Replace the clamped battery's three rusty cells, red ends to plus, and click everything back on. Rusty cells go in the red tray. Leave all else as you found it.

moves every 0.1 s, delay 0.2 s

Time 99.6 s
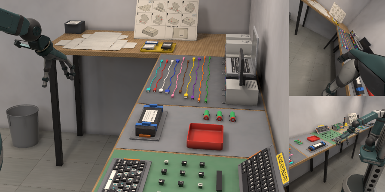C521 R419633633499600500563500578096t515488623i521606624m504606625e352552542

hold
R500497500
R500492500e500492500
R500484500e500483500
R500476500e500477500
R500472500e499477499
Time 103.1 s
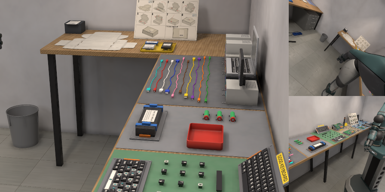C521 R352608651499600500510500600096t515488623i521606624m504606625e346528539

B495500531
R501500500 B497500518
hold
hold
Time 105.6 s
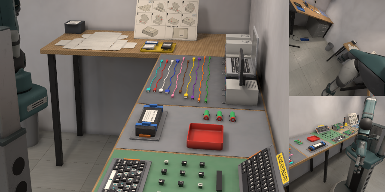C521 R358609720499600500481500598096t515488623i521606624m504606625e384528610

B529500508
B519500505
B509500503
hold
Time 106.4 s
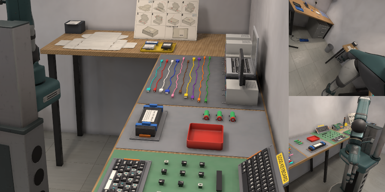C521 R361608736499600500477500597096t515488623i521606624m504606625e392528628

Ri499500500m500495500
Ri497500500m500471496
Ri495500500m501446477
Ri495500500m502446460
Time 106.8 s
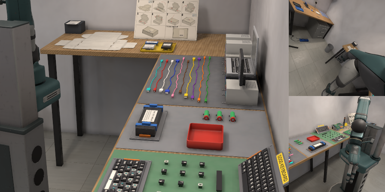C521 R361608736499600500477500597096t515488623i521606624m504604625e392528628

Rm502466454
Rm501488469
hold
hold
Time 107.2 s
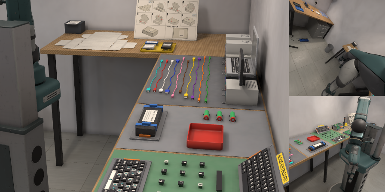C521 R361608736499600500477500597073t515488623i516605624m506546589e392528628

hold
R506500502500502500500t500504501i500492501
R514500504500504500500t500511502i500483502
R528501509500508499500t500512501
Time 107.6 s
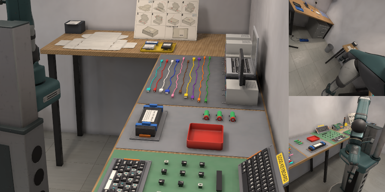C521 R361608736499600500477500597072t515488623i515605624m506544575e392528628

R542501512500511499500t500513500i500494500
R556502515500515499500t500501500i500498500
R566502514500517498500t500512501i500486500m500500498
R572503511500518498500t500505500i500495500m500500499
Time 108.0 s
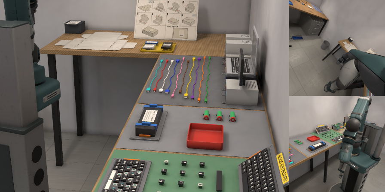C521 R373609740500600500490500599050t515502624i515590625m506544575e390528629

R575504507501518498500t501518499i501486499m500500497
R576505501501519498500t500499499i500504500m500500501
R577505494500518498500t500495500i500507500
R577506487500518498500t499491500
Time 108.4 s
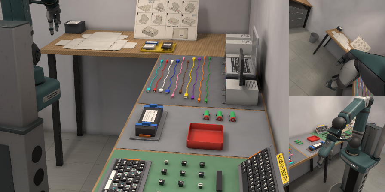C521 R400610745501600500515500599034t516512625i516579625m506544573e386527633

R575507482500518498500
R574508476500518498500
R572508471499518498500
R570509466499518498500
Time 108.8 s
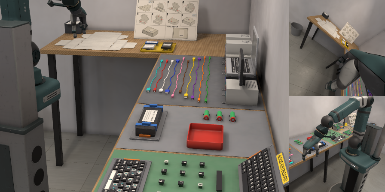C521 R432613739503600499542500591046t515505625i515588626m506544574e385526639

R567510461499517498500
R563510457499517497500
R561511453499517498500
R557512449499517498500
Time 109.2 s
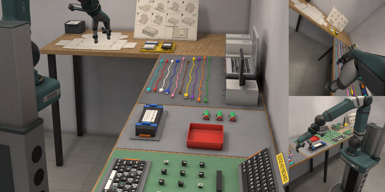C521 R458617725504600497563500578047t515504625i515588625m506544574e387526643

R554513445499517498500
R549513441499517498500
R545513438498517499500
R541514436498517499500
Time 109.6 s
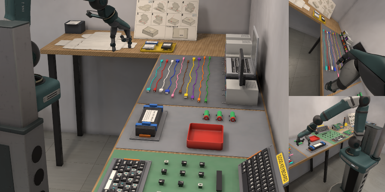C521 R479622705504600495580499560047t515504625i515588625m506544574e391526646

R537515434498517499500
R532516431498516498500
R527516429498516498500
R522517428498516499500
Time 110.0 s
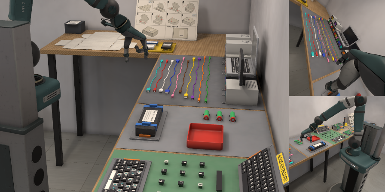C521 R493628680504600493591500541047t515504625i515588625m506544574e397527647

R519517427498517499500
R514518426498516499500
R509519426498516499500
R504520426498516500500
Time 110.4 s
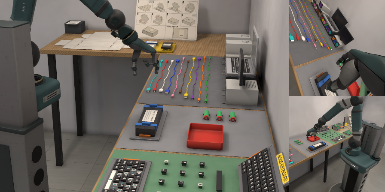C521 R501634657503600491598499521047t515504625i515588625m506544574e401527646

R500522427498516500500
R496523427498515500500
R493525431498514500500
R493528444498512500500
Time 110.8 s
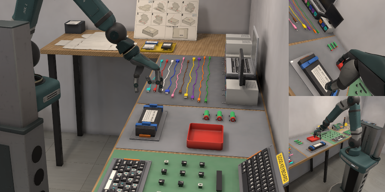C521 R502642629500599489600500500047t515504625i515588625m506544574e409529641

R495530459499508500500
R497526476499505500500
R498519489
R498511496
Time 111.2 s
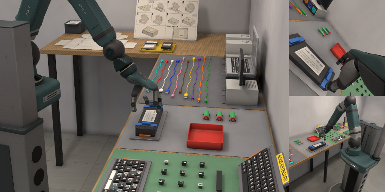C521 R500654609498599487599500485047t515504625i515588625m506544574e418532635

hold
hold
hold
hold
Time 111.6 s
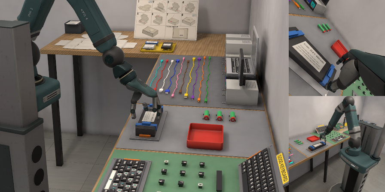C521 R500658608498599487599500484047t515504625i515588625m506544574e422534632

Rt500493500i499508500
hold
Ri500506500
hold
R500502500
R500505499
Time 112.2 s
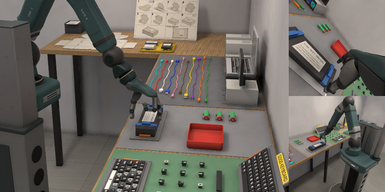C521 R499658608498599487599500484057t515498625i515595626m506544574e422534632

R501511499
R501516499
R500517499
R500515500
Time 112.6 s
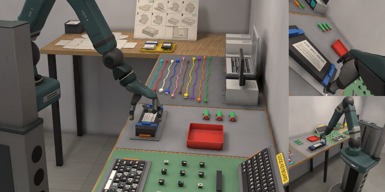C521 R500661607498599487599500484057t515497624i515595626m506544574e425536631

R499509500
R500504500
hold
hold
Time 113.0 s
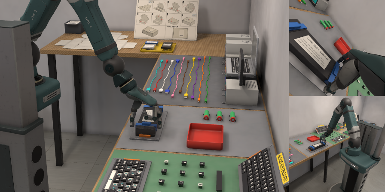C521 R500666607498599487599500484057t515497624i515595626m506544574e428538630

hold
Rt500504500i500496500
hold
Rt500504500i500496500
Rt500504500i500496500
Rt500504500i500501500
Rt500504500
Rt500499500i499500500
Rt501513500i501486500m500500498
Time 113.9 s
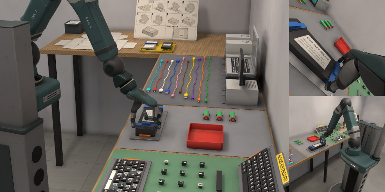C521 R500666607498599487599500484049t515504624i515592626m506544574e429538630

Rt502526498i502472498m500500497
Rt502537495i503463495
R500499500m500500497
R500498500t502537494i503463494m500500497
R500497500m500500497
R500495500m500500497
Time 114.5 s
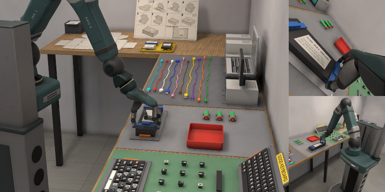C521 R500666607498599487599500484046t515506625i515589626m506544571e429538630

R500492500
R500489501m501500497
R499490501
Rm500500497
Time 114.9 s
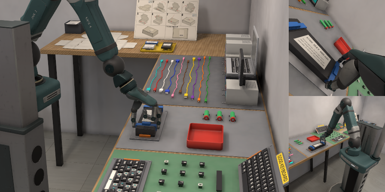C521 R500665607498599487599500484046t516506625i516589626m506544568e428537630

hold
R500500500m500501497
hold
R500497500t502531496i501468496
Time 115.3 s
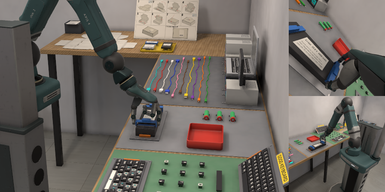C521 R500663607498599487599500484045t515506625i516589626m506544565e426536631

R500491500t502527497i500472497
R499486497t502524498i500475498
R498484491499502500500t502522498i502477499
R497488480500505500500t501521498i502479499
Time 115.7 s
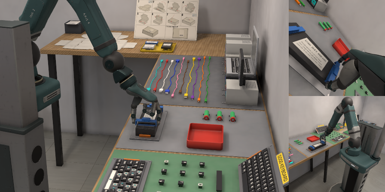C521 R500660607498599487599500484046t515506625i514589625m507545563e423535632

R496493466500508500500t500520499i502480500
R494502460500509500500t500519499i501481499
R494512464500508500500t500518499
R495522474500506500500i501482499
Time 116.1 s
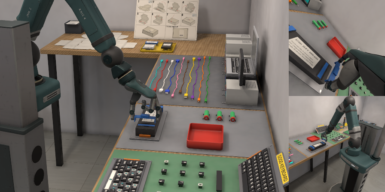C521 R498656597497599487597499476047t516505624i515589625m507545563e421535629

R497531486
R498532495t500517499
R499525498i502483500
R500514499
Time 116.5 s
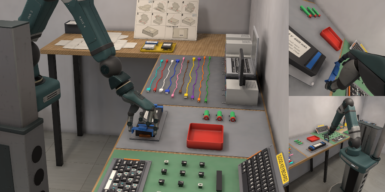C521 R497664589496599487595500469047t516505624i514589625m507545563e427538624

R500506500
R500501500
hold
hold
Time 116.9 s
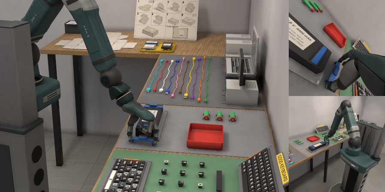C521 R497671589496599487595500470047t515505624i515589625m507545563e432542621

Rt500509500i500491500
R500499500t500501500i499500500
R500498500t500498500i500502500
R500497500t500496500i500504500
R500493500t500493500i501506500m500499503
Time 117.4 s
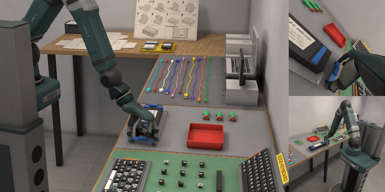C521 R497671589496599487595500470049t515504624i515591625m507545563e432542621

R500488501t500493500m500499507
R501477507t500496500i500502500m500498508
R502469516502499499500m500499507
R504473531503498498500t500501500m500500505
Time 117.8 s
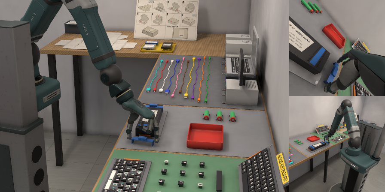C521 R497668589496599487595499470057t515498624i515596625m507544565e430540622

R507484544505497498500
R509494552506496498500m500501502
R510498556507496498500
R509500558507496498500
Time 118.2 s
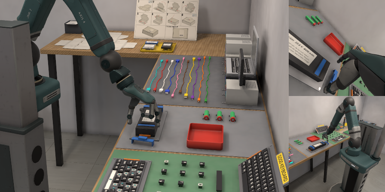C521 R498659600499600491596498472057t515498624i515596625m507543573e423535629

R509501558507496498500
R510501559507496498500
R510500558507496499500
R509500557507496499500
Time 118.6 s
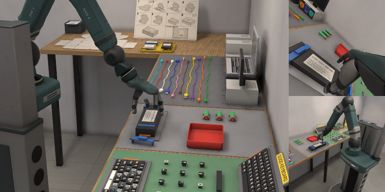C521 R502658622502600500597498477057t515498624i515596625m507544574e423534636

R508502551507496500500
R506509538505497500500
R504516524
R502519512
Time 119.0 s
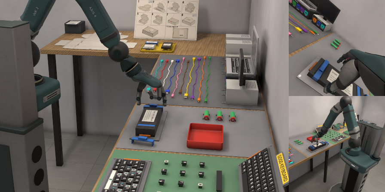C521 R506659646503599510599499483057t515498624i515596625m507544574e426535643

R501516506501500500500
R500509502
hold
hold
